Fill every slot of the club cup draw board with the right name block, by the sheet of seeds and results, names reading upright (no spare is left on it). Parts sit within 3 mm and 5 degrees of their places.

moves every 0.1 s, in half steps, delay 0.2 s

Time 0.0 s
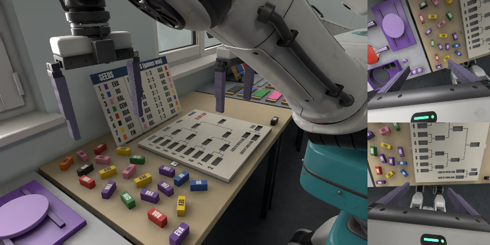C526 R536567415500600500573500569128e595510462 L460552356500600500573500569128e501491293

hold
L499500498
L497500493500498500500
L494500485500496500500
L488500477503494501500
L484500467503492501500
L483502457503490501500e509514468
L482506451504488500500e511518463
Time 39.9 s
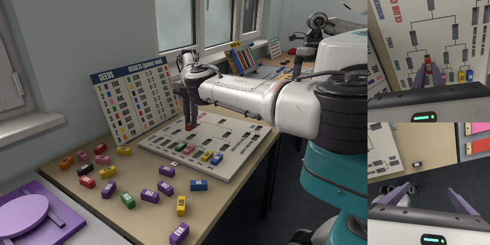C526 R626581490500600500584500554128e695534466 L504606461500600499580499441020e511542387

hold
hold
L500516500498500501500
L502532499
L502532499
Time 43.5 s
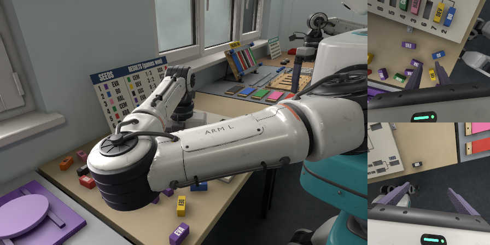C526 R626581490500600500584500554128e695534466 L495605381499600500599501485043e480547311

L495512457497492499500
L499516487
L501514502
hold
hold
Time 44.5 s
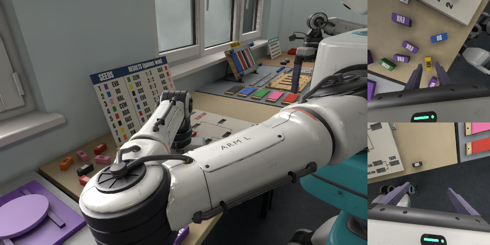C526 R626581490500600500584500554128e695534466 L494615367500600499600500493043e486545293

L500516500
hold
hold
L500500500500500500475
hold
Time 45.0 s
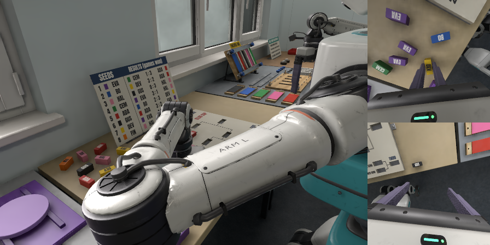C526 R626581490500600500584500554128e695534466 L494620368500600500600500493025e486547293

hold
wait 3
L500468500
L503434503500496500500
L512426525500480500500
L526436552500462500500
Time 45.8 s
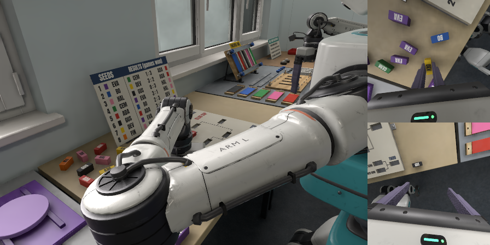C526 R626581490500600500584500554128e695534466 L494615368500600500600500494020e486547293

L539458579500440500500e473510602
L549480599500424500500e476510625
L553490608500416500500
L554492610502416499500
L555494607502416499500
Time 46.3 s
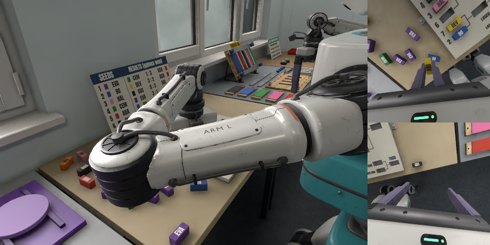C526 R626581490500600500584500554128e695534466 L504603387500600499590501543020e480547314

L553496608502416499500e518490618
L553498608503416501500e527484614
L553500608503414501500e536490608
L554504610503414501500
L554504610503416501500
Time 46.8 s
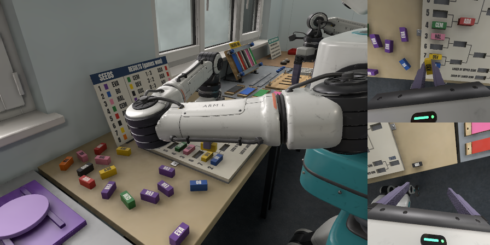C526 R626581490500600500584500554128e695533466 L519602417500600499532501595020e484547349

L553506608503416501500
L551508609504416500500
L552510611504416500500
L550512607504418500500
L542510587503434501500
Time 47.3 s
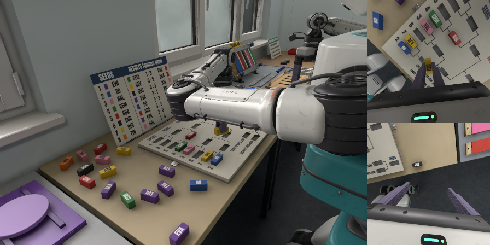C526 R626581490500600500584500554128e694534466 L533604446500600498454502589020e501547377

L528508562503452501500
L511512532504474500500e529496518
L499518509e501502502
hold
hold
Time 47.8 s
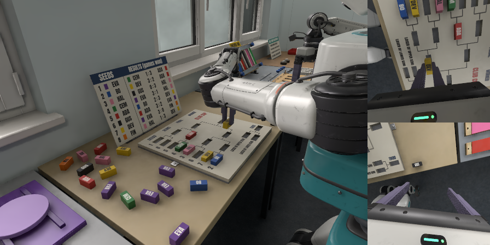C526 R626581490500600500584500554128e695534466 L541606463500600499419500559020e520546392

hold
L500500500
L498504501
L500518500
L499530498
L500530500
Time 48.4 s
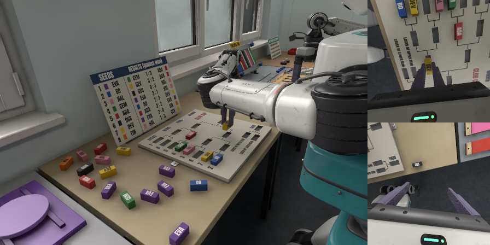C526 R626581490500600500584500554128e695534466 L541608463500600500419500559020e519546391

L500524500
L500520500
L500518500
L500518500
L500516500
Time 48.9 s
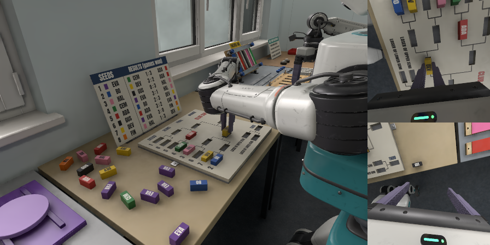C526 R626581490500600500584500554128e695534466 L541615463500600500419500559020e520550391

hold
L500502500
hold
hold
L500500500500500500510
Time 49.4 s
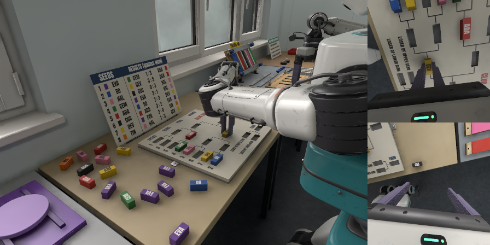C526 R626581490500600500584500554128e695534466 L541618463500600500419500559020e520552391

L500500500500500500508
hold
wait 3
L500486500
L500462500
L500440500500500500512
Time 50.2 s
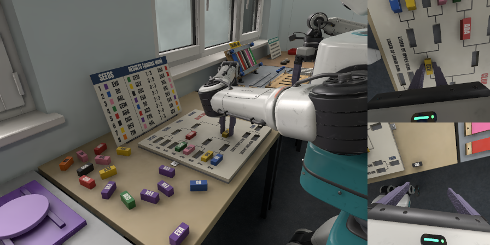C526 R626581490500600500584500554128e695534466 L541618463500600500419500559028e520552391

L500430500
L500424500
L502424499e500454506
L500424500e503448507
L500422500e507456506
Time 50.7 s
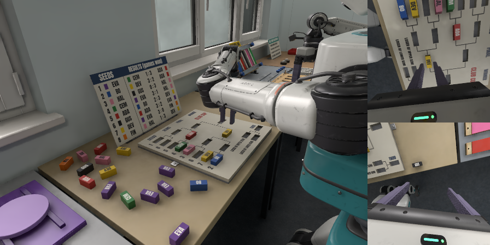C526 R626581490500600500584500554128e695534466 L541602463500600500419500559040e519545392

L500440500e508470503
L499474498e503486503
L500496500
hold
hold
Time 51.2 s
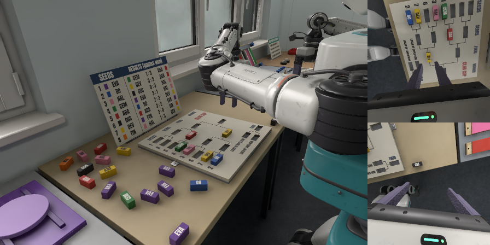C526 R626581490500600500584500554128e695534466 L541586463500600500419500559040e520535393

B504500497
B517500489
B532499478
R498504505 B542499472
B541499473
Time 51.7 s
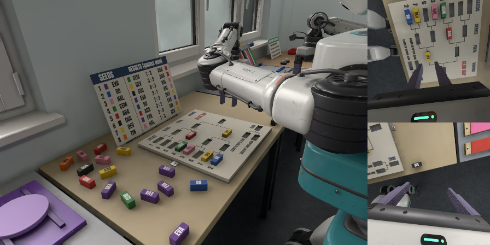C526 R626581491499600501585500553128e694534466 L541586466500600500420500560040e519535396

B531500479
B514500489
B502500488
B497500475
R502500499500502500500 B498500458
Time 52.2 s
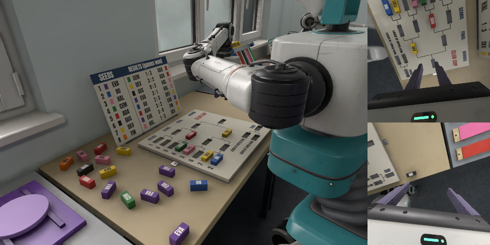C526 R625582504500600500589500546128e691534472 L538586485500600500426501567040e511535417

L503500501 B500500451
R502500499 L503500501 B501500456
B500500472
R498500501
R496500502 L496500500
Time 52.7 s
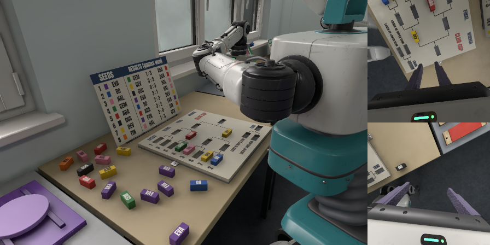C526 R644582497500600500595500532128e705534457 L556586491500600500436500577040e519535428

hold
hold
hold
hold
hold
